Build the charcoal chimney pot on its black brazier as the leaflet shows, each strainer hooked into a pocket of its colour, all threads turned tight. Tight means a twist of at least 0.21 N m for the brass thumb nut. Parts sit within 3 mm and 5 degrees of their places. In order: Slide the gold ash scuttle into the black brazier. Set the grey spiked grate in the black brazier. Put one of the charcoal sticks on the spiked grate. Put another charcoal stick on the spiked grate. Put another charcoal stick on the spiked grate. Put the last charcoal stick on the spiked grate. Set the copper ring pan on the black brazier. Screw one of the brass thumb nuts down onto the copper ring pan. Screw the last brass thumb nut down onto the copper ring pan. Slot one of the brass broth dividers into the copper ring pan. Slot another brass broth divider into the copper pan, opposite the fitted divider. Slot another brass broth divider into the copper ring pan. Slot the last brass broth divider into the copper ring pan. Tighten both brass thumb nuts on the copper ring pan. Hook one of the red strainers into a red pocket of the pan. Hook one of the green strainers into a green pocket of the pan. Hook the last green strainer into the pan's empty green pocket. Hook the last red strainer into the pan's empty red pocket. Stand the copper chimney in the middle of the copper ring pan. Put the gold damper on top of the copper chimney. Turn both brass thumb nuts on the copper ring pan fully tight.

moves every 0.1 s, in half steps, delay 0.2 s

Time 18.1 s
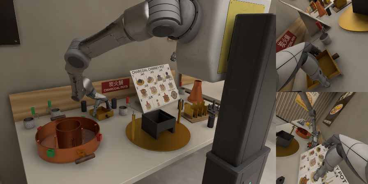C521 R572569585460591485415458469104t509490633i525612635m507613635r489613631e673510547 L444642530500600500428500430099t509508633i525393635m506393635r489392631e438537450

Lt500501500i500505500m500505500r500505500
Li500505500m501500500r500506500
Lt501489503i500502501m501500500
Lt501478504i500505501m500503500r500502500
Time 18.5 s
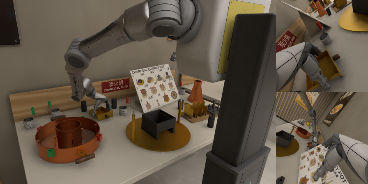C521 R572569585460591485415458469104t509490633i525612635m507613635r489613631e673510547 L444642530500600500428500430098t508512632i525398635m506398635r489398631e438537450

Lt501469504i500510501m499506500r500503500
Lt501472503i499513501m499507500r500505501
Lt500475503i499515501m500509500
L500494497t500477503r500507501
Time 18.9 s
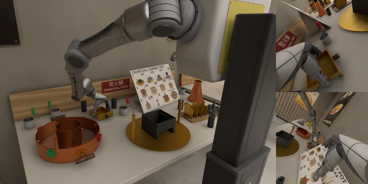C521 R572569585461591485415458469104t509490633i525612635m507613635r489613631e673510547 L444642530500600500428500430093t509506634i525397636m507397635r489397631e438537450

L500480497t499477503r500506501
L500462497t499476503
L500440497t499475503e477444500
L500424497t499475503r500505500
L500418497t499475503r500504500
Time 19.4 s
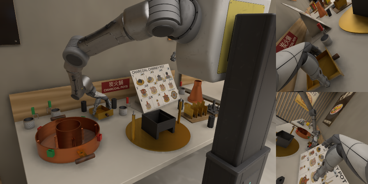C521 R572569585461591485415458469104t509490633i525612635m507613635r489613631e673510547 L444640530500600500428500430093t509507634i525398636m507397636r489397631e436534449

L500426497t499476503
L500460497t499476503r500505500
L500498497t499476503
L501512496t499476503m500508500
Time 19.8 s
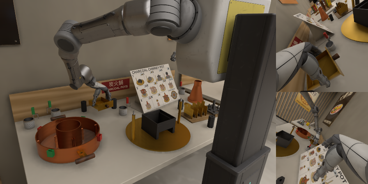C521 R572569585460591485415458469104t509490633i525612635m507613635r489613631e673510547 L444623530500600500428500430093t509507634i525398636m507397636r489397631e430519447

Lt498476503
Lt498476503
Lt498476503r500506501
L500496497t498476502
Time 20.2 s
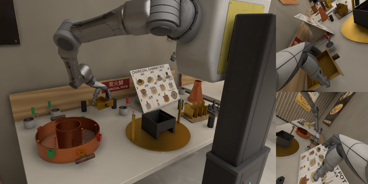C521 R572569585461591485415458469104t509490633i525612635m507613635r489613631e673510547 L444624530500600500428500430093t509507634i525398636m507397636r489397631e430519448

Lt498476502 B492500500
Lt498476502r500505500 B479500500
Lt497477503 B464501500
Lt497477503 B452501499
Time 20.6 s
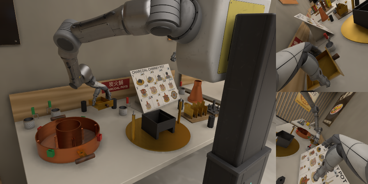C521 R572569584461591485415458469104t509490633i525612635m507613635r489613631e673510546 L444624530500600500428500430093t509506634i525398636m507397636r489397632e431519447

Lt497477503 B443501499
Lt497476502 B440500500
Lt497476502 B441500500
Lt497476502 B447501500
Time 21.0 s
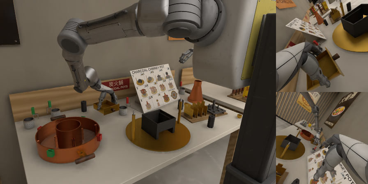C521 R584568568461591485415458469104t509490633i525612635m507613635r489613631e685509530 L455623514500600500428500430093t509507634i525398636m507397636r489398631e441519431

Lt497477502 B458501499
Lt496477502 B472500500
Lt496477502 B486500500
Lt496477502
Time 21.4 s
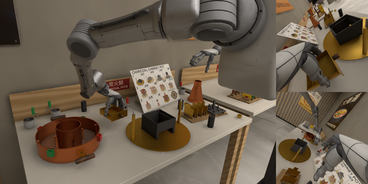C521 R597568548460591486415458469104t509490633i525612635m507613635r489613631e696510512 L469623494500600500428500431092t509506634i525398636m507397636r489398631e454520413

Lt496477502
Lt496477502
Lt496477502r501506501
Lt495477502
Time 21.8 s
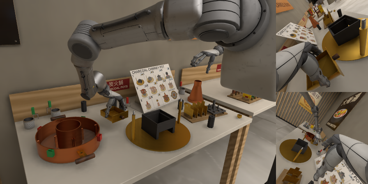C521 R598569548461591485415458469104t509490633i525612635m507613635r489613631e698511510 L469624493500600500428500431092t509506634i525398636m507397636r489398631e457520411

Lt495477502
Lt495477502r500504500
Lt495477502
Lt495477502
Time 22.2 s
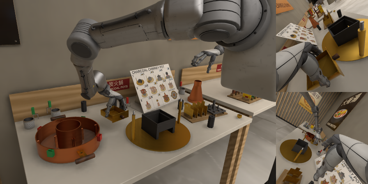C521 R598568547460591485415458469104t509490633i525612635m507613635r489613631e699510509 L470623492500600500428500431092t509506634i525398636m507398636r489398632e456519410

Lt495477502r500505500
L502486494t495477502
L503464492t495477502
L507440488500502500500t495477502
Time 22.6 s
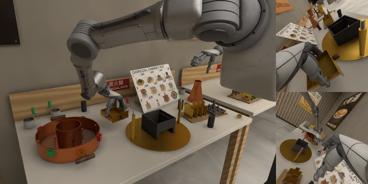C521 R598569547460591485415458469104t509490633i525612635m507613635r489613631e699510509 L470624493500600500428500431092t509506634i525398636m507398636r489398631e456519410

L513420477500504500500t494477502
L520406468t494477502
L528404454500504500500t494477502
L537412443t494477502
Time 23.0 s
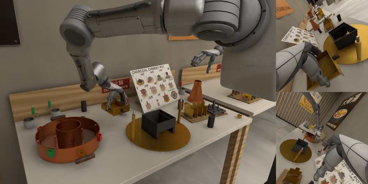C521 R598569547460591485415458469104t509490633i525612635m507613635r489613631e699510509 L471613491500600500427500431092t509506634i525398636m507398636r489398631e453509407

L546422434498504499500t494477502r500506501
L554432428t494477502
L562444427500504497500t494477502
L568454426500504497500t494477502r501505500
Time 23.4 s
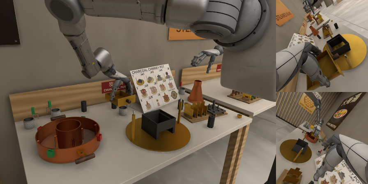C521 R598569547460591485415458469104t509490633i525612635m507613635r489613631e699510509 L480593478499600501425500433092t509506634i525398636m507398636r489398631e449491397

L577466428498504499500t493477502r501504500
L584478434498504499500t493477502
L593494443498504499500t493477502r500505500
L595506453498504499500t493477502
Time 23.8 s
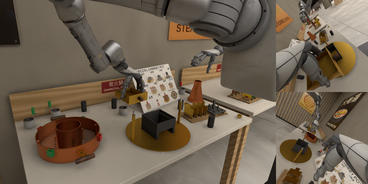C521 R598569547460591485415458469104t509490633i525612635m507613635r489613631e699510509 L495584463500600501424500435092t509507634i525398636m507398636r489397631e448480388

L599518463498504499500t493477502
L601528475498504499500t493477502
L599538483500504500500t493477502
L594548490500504500500t493477502i500514501
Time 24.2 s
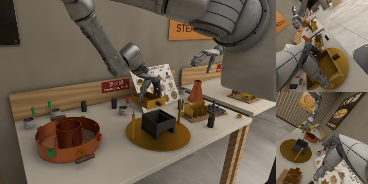C521 R598569547460591485415458469104t509490633i525612635m507613635r489613631e698510509 L513586455500600500423500437092t509507634i525398636m507398636r489398631e450477394

L591558494501504498500t493477502r500506501
L584566497501504498500t493477502
L576574501501504498500t493477502
L566582503t493477502m500507500r500505500
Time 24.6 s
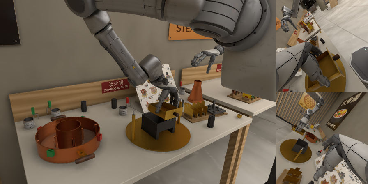C521 R598569547461591485415458469104t509490633i525612635m507613635r489613631e698510510 L536598453500600500421500439092t509507633i525399636m507398636r489398631e456486413

L554588502500504500500t492477502r500504500e539594548
L542594502t492477502e535600530
L527594501503504500500t492477502r500505500e524596508
L516588499t492477502
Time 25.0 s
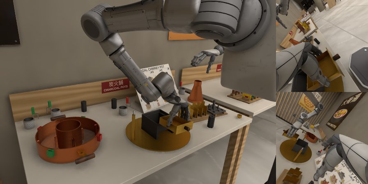C521 R598569547461591485415458469104t509490633i525612635m507613635r489613631e699510509 L549617454500600499419499441092t509507633i525399636m507398636r489398631e464506427

L507570498t492477502
L501552496500500500500t492477502
L500532497t492477502r500506501
L498518499t492477502
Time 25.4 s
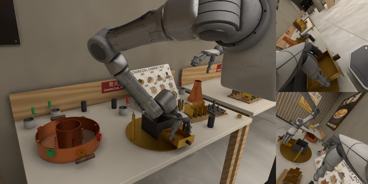C521 R598569547461591485415458469104t509490633i525612635m507613635r489613631e699510509 L552634455500600500418500442092t509507633i525399636m507398636r490398631e468524427

L498506499t492477502i499513501
L500502497t492477502r500505500
Lt492477502
Lt492477502
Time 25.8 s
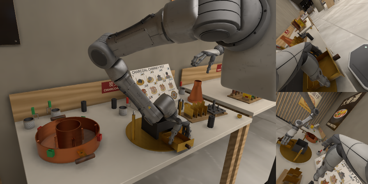C521 R598569547460591485415458469104t509490633i525612635m507613635r489613631e699510509 L552638455500600500418500443092t509507633i525399636m507398636r490398632e469530425

Lt492477502
Lt492477502
L498498499t492477502
L496498502504500498500t492477502
L494498505505498496500t492477502
L492500507505498496500t492477502
L494498505505500496500t492477502
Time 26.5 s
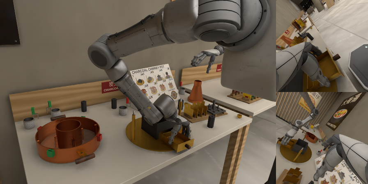C521 R598569547460591485415458469104t509490633i525612635m507613635r489613631e698510509 L552638455500600501418501443092t509507633i525399636m507398636r490398631e468530424

L494498505505500496500t492477502
L494498508505500496500t492477502
L492500507t492477502
L494500505501498498500t492477502
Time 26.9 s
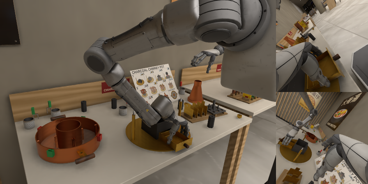C521 R598569547460591485415458469104t509490633i525612635m507613635r489613631e698510509 L551639457503600505419505442092t509507633i525399636m507398636r490398631e466534419

L494498505t492477502m500507500
L494496508t492477502
L494496508t492478502
L494498508t492478502
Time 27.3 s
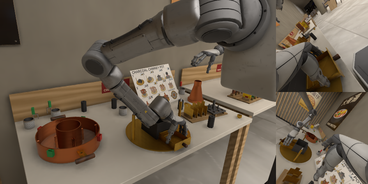C521 R598569547460591485415458469104t509490633i525612635m507613635r489613631e699510509 L549639459504600506419507442092t509507633i525399636m507398636r490398631e465535416

L492498507t492478502
L494500505t492477502
L494500505t492477502
L495500504t492477502
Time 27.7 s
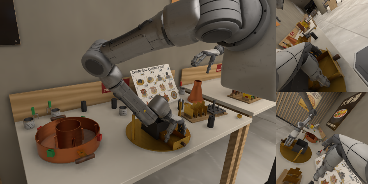C521 R598569547460591485415458469104t509490633i525612635m507613635r489613631e698510509 L548639461504600506419507442092t509507633i525399636m508398636r490398631e465535416

Lt492477502
L498498499t492478502
Lt492478502
Lt492478502r499505501
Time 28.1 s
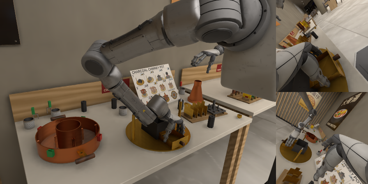C521 R598569547460591485415458469104t509490633i525612635m507613635r489613631e699510509 L547639462504600506419507442092t509507633i525399636m508398636r490398631e465535416

L500500497t495487502i500508501m500504500r500503500
Lt499498500i500501500m500501500r500501500
Lt500501500i500499500m500499500r500499500
Lr500499500
Li500499500m500499500r500499500
Lt500500501i500499500m500499500r500499500
Lt500503499i500496500m500495500r500496500
L501498498t499506497i500489499m500489499r500490499
Lt499510494i500488497m499487497r500487497
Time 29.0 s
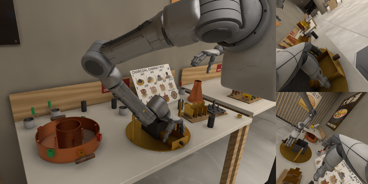C521 R598569547460591485415458469104t509490633i525612635m507613635r489613631e698510510 L547640462504600506419507442099t509511633i525396636m508396636r489396631e465535416

Lt499508495i500491497r499490497
Lt500502499
Lt500497502
Lt500496503
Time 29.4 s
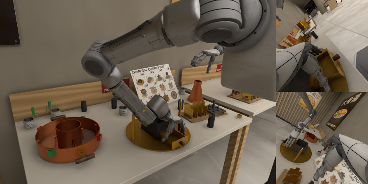C521 R598569547460591485415458469104t509490633i525612635m507613635r489613631e698510510 L547640462504600506419507442104t508521627i525384633m507383633r489383629e465535416

hold
Lt500498500
hold
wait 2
L500490497
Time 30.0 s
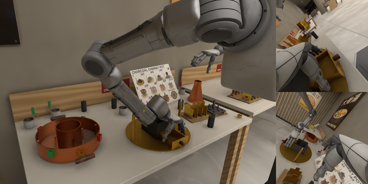C521 R598569547460591485415458469104t509490633i525612635m507613635r489613631e698510509 L547640462504600506419507442104t508515630i525383632m507382633r489382628e465535416

L500466497
L500452487
L502454458499502502500e489450514
L505468428496502502500
L509486403495500504500
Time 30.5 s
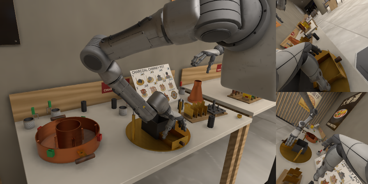C521 R598569547460591485415458469104t509490633i525612635m507613635r489613631e698510509 L547634462504600506419507441104t508515630i525383632m507382633r489382628e463530417

L511500392495500504500
L510506389495502504500e495508486
L508514405495502504500e492522474
L506536437e497544465
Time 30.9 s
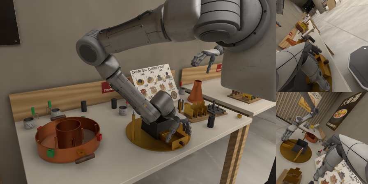C521 R598569547460591485415458469104t509490633i525612635m507613635r489613631e699510509 L548630446502600504419504442104t508515630i525383632m507382633r488382628e461526416

L502550468496500502500e503550470
L495546494e506536482
L491532508e503520490
L485514519e499504494
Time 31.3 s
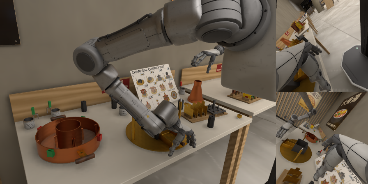C521 R598569547460591485415458469104t509490633i525612635m507613635r489613631e698510510 L550637429500600500418500442104t508515630i525383632m507382633r488382628e460533410

L479502527e496492499
L474498533e494486501
L469498539e494486501
L468498541e494488498
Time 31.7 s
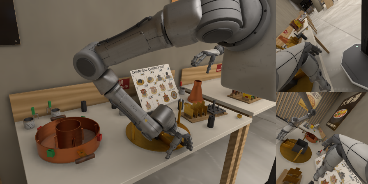C521 R598569547460591485415458469104t509490633i525612635m507613635r489613631e698510510 L548641432500600500418500442104t508515630i525383632m507382633r489382628e460535408

L471500541r499500501e494490498
L471500541e497494498
L472498539r498500501e497494498
L473498535e497494498
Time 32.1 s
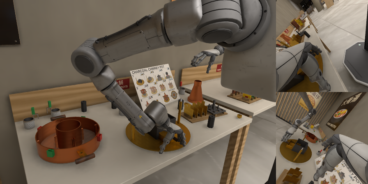C521 R598569547460591485415458469104t509490633i525612635m507613635r489613631e698510510 L541641442500600500418500443104t508515630i525383632m507382633r490382628e459532408

L477498530e498498499
L482498519r498500500e498498499
L489498511
L493500509
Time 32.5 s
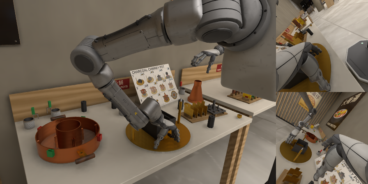C521 R598569547460591485415458469104t509490633i525612635m507613635r489613631e698510510 L536641449500600500418500443104t508515630i525383632m507382633r489382629e459531408

L494500508
L496498505r499500499
L496498502
hold
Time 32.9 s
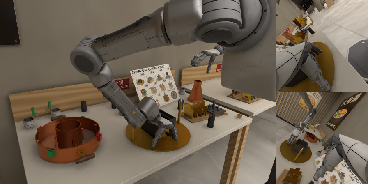C521 R598569547460591485415458469104t509490633i525612635m507613635r489613631e698510509 L533641452500600500418500442104t508515630i525383632m507382633r488382629e459531408

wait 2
Ri499500500m500496500 Lr497499500
Ri497500500m499475496r499483501
Ri494500500m499446477r499454491
Ri493500499m500443458r500434460
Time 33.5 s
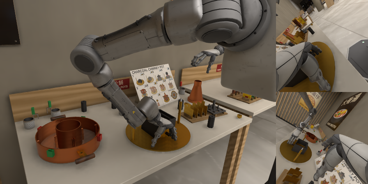C521 R598569547460591485415458469104t509490633i525612635m507612635r489613631e698510510 L533641452500600500418500443104t508515630i525383632m507382633r490382628e459531408

Rm501463454r501450443 Lr496500501
Rm501486471r502477452
Rm501496488
Rm500499493r501500492
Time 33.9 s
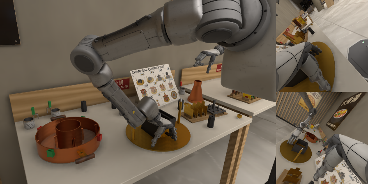C521 R598569547460591485415458469077t509490633i518612634m505554604r488553609e698510510 L533641452500600500418500443104t508515630i525383632m507382633r490382628e459531408

Rr500500497
hold
hold
Lr496500499
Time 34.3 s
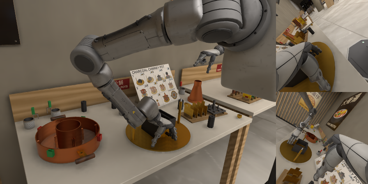C521 R598569547460591485415458469074t509490633i517612634m507547582r490543572e698510510 L533641452500600500418500443104t508515630i525383632m507382633r489382629e459531408

hold
R507492501501500498500t501505501i500491502 L500500497
R521480506502498494500t501509501i499487502 L502498494
R545482514504496488500t502511500i500486501 L506498489
R568502523507494485500t502510500i500488500 L509498485
R582526528508494483500t502509500i500490500 L509486485
